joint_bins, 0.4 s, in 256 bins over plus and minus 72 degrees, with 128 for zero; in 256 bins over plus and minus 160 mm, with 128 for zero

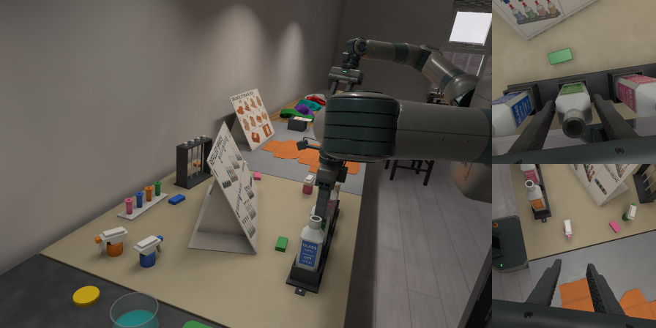R joints 136 69 -126 113 -63 74 150, 527 -360 314, 13 32 -94, 93 -38 0, 47. L joints 97 44 -108 130 -95 77 -94, 459 189 111, 0 0 -100, 0 -100 0, 72. Torso joints 748. Base. Camera 396 1033 563, 31 -88 -36, -93 -36 9

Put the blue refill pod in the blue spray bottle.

128 128 128 128 128 128 128 93 144 129 135 129 149 135 124 143 128 128 128 128
